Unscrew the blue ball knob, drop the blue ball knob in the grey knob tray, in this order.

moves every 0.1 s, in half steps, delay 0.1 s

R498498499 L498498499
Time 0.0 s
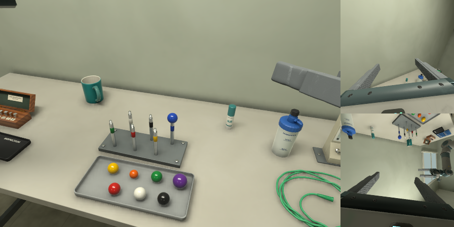C535 R549535323458512590411474462128e577611267 L452516395580509559559471425128e359583370

R494504508491502498500e514488484
R488512524479504497490e538466457
R479524545460508498500e564432446
R471536563446514500500 L497498497
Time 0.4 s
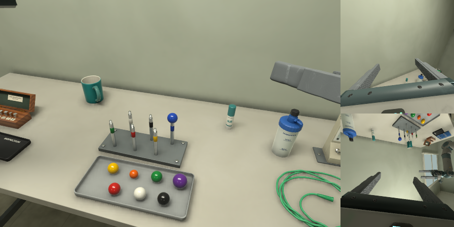C535 R547537326459521589411471466118e582607262 L452516395580510559559471425128e359582370

R466544575438520502491
R455550582436528507500
R447552580437534510500e540372558
R438554580438540514490e514386600
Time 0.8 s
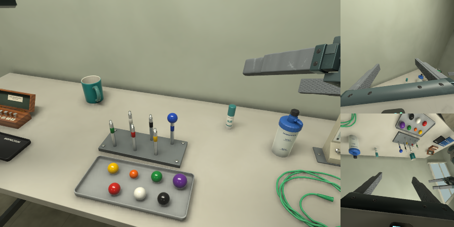C535 R541545339468549581409461488109e593587262 L452516395580510559559471425128e359582370

R428558589439550520500e479408648
R419562600439560526490e454424671
R412566608445570533500e449424654
R413568612451576535490e452418626
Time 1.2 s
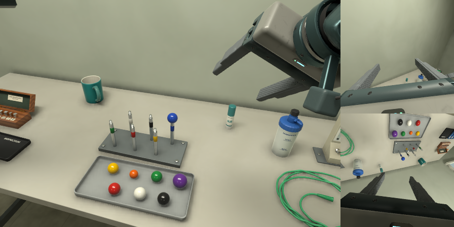C535 R530555354481571567418451529089e588573285 L452516395580510559559471425128e359582370

R417572611456582538500e457416602
R420576612461588539491e454416595
R422582611463594541500e446414593
R424588611463596539490e436416593
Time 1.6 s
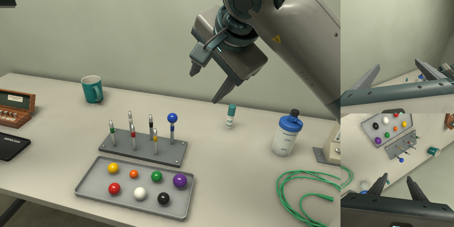C535 R518567372493584554452449572070e581560301 L452516395580510559559471425128e359582370

R427592602458598536500e422424597
R433596590450596532500e408448600
R444594569444588523500e400462599
R453586550440576516500e401460588 Le502504499
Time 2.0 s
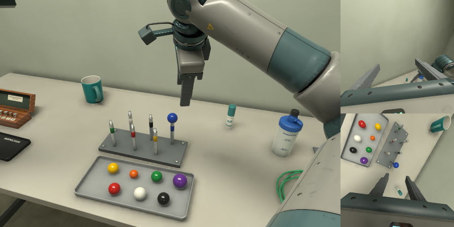C535 R507582387500595532504468595060e569550316 L451516395580510559559471425128e359582370

R468568527445558510500e414454568 Le499502498
R478550512452540506500e431456551
R488530501468524502500e454464531
R494516500482514501500e472474518
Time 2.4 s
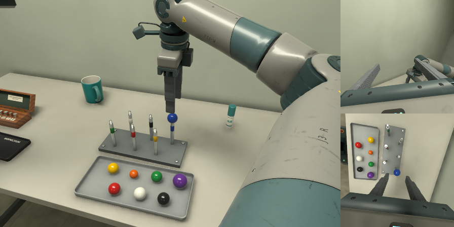C535 R503592391500600504531496595060e557543326 L451516395580509559559471425128e359582370

R498504499492506500500
hold
hold
hold
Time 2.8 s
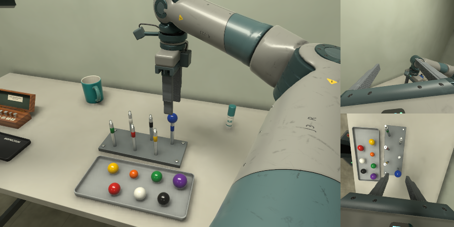C535 R502593391500600500533500594060e556541327 L451516395580510559559471425128e359582370

hold
hold
hold
R501496496
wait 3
R502512499500504500497
R502528501500508500500
R502544501500510500496
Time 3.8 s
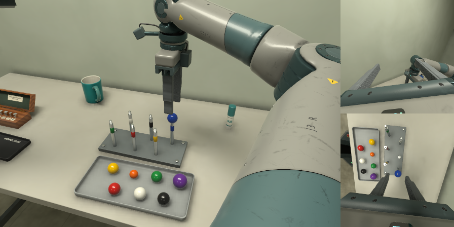C535 R503594391500600500535500594057e556542327 L451516395580509559559471425128e359582370

R502552501500510500491
R500550500500510500500
R499544498500510500494
R499530496502508499500
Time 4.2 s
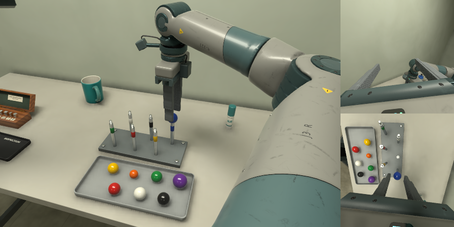C535 R503602392500600500540500592042e556546327 L451516395580510559559471425128e359582370

R501520496502506499500
hold
hold
hold
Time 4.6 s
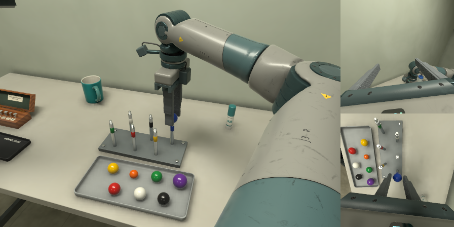C535 R503605392501600500542500591042e557548326 L451516395580509559559471425128e359582370

hold
R499498498500490500482
R499498498500474500500
R499498498500434500500
R499498496498394501500
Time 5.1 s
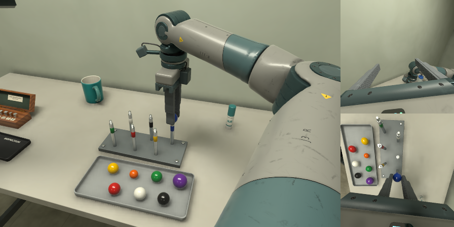C535 R503605392501600500536499593031e557548326 L451516395580510559559471425128e359582370

R497498497498364501500
R497498497498350501500
R497498495498344501490
R498498494498344501500
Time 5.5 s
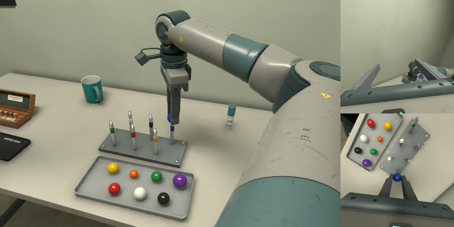C535 R503605392501600500468500595031e556547326 L452516395580510559559471425128e359582370

R498498492498344501500
R498498492498344501500
R500498492498344501500
R500498492498344499500
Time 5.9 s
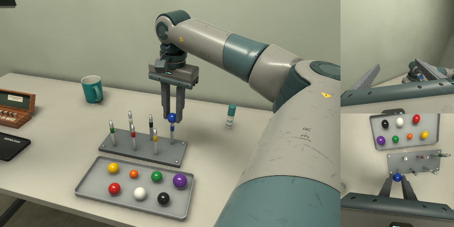C535 R503605393500600501408500540030e557547326 L451516395580510559559471425128e359582370

R500498492498346499500
R502498491498346499500
R502498491498346499500
R504498491498344499500
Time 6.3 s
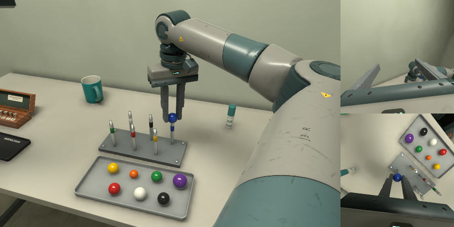C535 R502605393499600501414500449030e557547326 L451516395580509559559471425128e359582370

R504498491499344498500
R504498493499344498500
R506498492499346498500
R507498494499346498500
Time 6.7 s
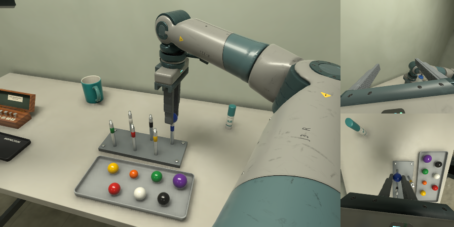C535 R502605392499600500480500402030e557547326 L451516395580509559559471425128e359582370

R507498494499346498500
R507498494499346498500
R507496496501344498500
R507496496501344498500
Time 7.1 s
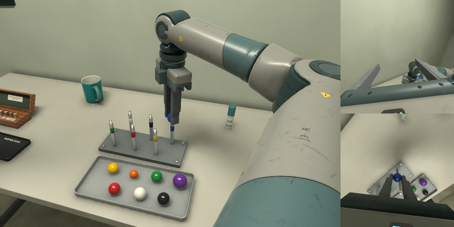C535 R502605392499600500559500419030e556547326 L451516395580509559559471425128e359582370

R506494498501344498500
R506494498501346498500
R504492499500346500500
R504492499500354500500
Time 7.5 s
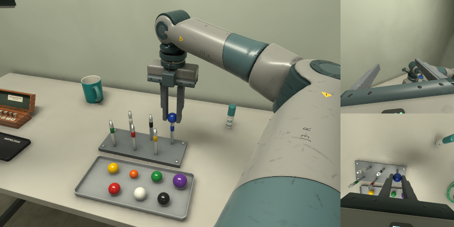C535 R503605391500600500600500490030e557547326 L451516395580509559559471425128e359582370

R504492499502392499500
R502492499502436499500
hold
hold
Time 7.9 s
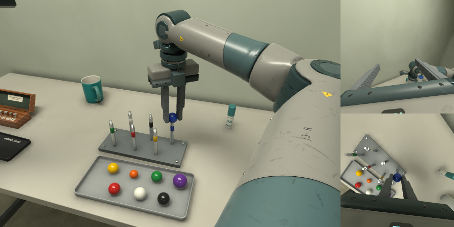C535 R503605391500600500593500536030e557547326 L451516395580510559559471425128e359582370

hold
hold
R500494500502512499514
R500494500502528499509
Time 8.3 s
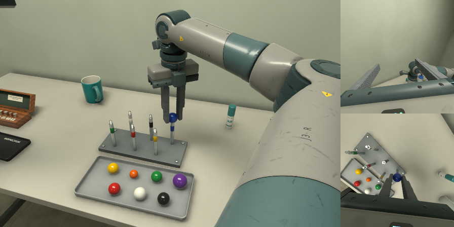C535 R503605392500600500593500537039e557547326 L451516395580510559559471425128e359582370

R499498498502566499500
R501502498500604500500
R501502498500634500500
R501500498500648500500
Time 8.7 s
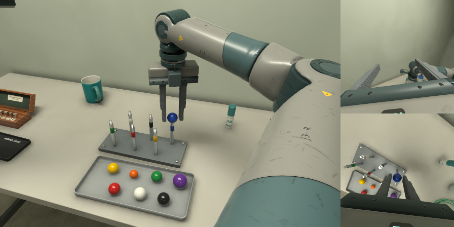C535 R503605392500600500600500492039e557547326 L451516395580509559559471425128e359582370

R499500496500652500500e495498503
R499500496500654500500
R499498498502654499500
R501498498502654499500
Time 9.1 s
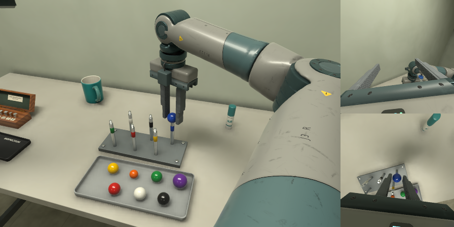C535 R503605392500600500561500421039e556546326 L451516395580509559559471425128e359582370

R501498498502654499500
R501498498501654502500
R499498498501654502500
R499498498500654500500
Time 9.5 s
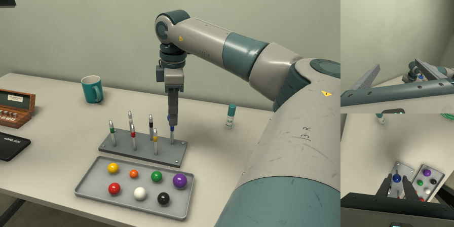C535 R503605392500600500493500400039e556547326 L451516395580509559559471425128e359582370

R499498498500654500500
R499498496502654499500
R501498498502654499500
R501498498502654499500
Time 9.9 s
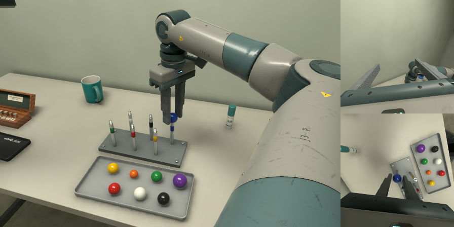C535 R503605392500600500415500447039e557547326 L451516395580509559559471425128e359582370

R501498498500654500500
R499498498500654500500
R499498498500654500500
R499498498502654499500
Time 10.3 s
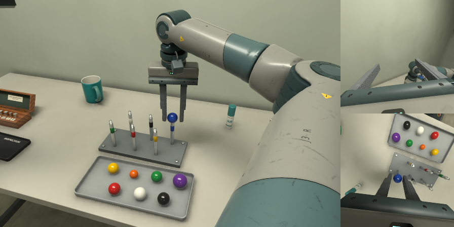C535 R503605392500600500404500528039e556548326 L451516395580510559559471425128e359582370

R499498498502654499500
R499498496502654499500
R499498496500654500500
R499498498500654500500e497498503
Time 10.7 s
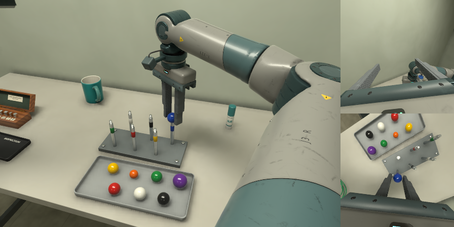C535 R503605392500600500447500585039e557548326 L451516395580510559559471425128e359582370

R499498498500654500500
R499498498500644500500
hold
R501498498500536500485
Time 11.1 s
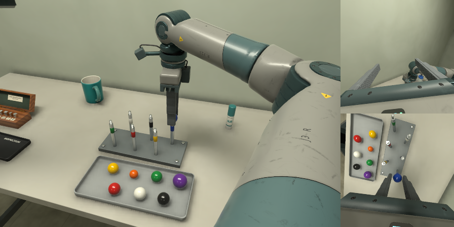C535 R503605392500600500531500595039e556548326 L451516395580509559559471425128e359582370

R501498498500460500500
R501498498500404500500
R499498496500368500500
R499498496500352500500
